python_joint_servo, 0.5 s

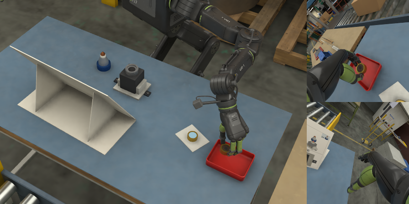R joints 120 28 -78 65 -99 95 -144, 581 -178 1191, 0 0 -100, 100 0 0, 96, tips 15 -12 123, 21 106 124, 4 106 125, -13 107 122, -28 104 102. L joints 123 86 -115 73 59 -78 59, 404 719 934, 1 -1 -100, -32 -95 1, 30, tips 15 -24 124, 24 -71 125, 7 -68 125, -10 -42 56, -22 -42 51. Torso joints 319. Base. Camera 1202 1122 2069, -50 -46 -73, -70 71 2
right.servo_j([2.086, 0.492, -1.367, 1.141, -1.735, 1.651, -2.510])
right.gripper.move(0.096)
right.move_thumb(0.015, -0.012, 0.123)
right.move_index(0.021, 0.106, 0.124)
right.move_middle(0.004, 0.106, 0.125)
right.move_ring(-0.013, 0.107, 0.122)
right.move_little(-0.028, 0.104, 0.102)
left.servo_j([2.153, 1.507, -2.014, 1.272, 1.024, -1.360, 1.029])
left.gripper.move(0.030)
left.move_thumb(0.015, -0.024, 0.124)
left.move_index(0.024, -0.071, 0.125)
left.move_middle(0.007, -0.068, 0.125)
left.move_ring(-0.010, -0.042, 0.056)
left.move_little(-0.022, -0.042, 0.051)
torso.move(0.319)
base.move(0.000, 0.000, 0.000)

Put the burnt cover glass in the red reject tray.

left.servo_j([2.142, 1.505, -2.019, 1.267, 1.020, -1.345, 1.041])
left.gripper.move(0.016)
left.move_thumb(0.017, -0.034, 0.122)
left.move_index(0.023, -0.064, 0.124)
left.move_middle(0.006, -0.065, 0.124)
left.move_ring(-0.010, -0.043, 0.055)
left.move_little(-0.021, -0.042, 0.051)
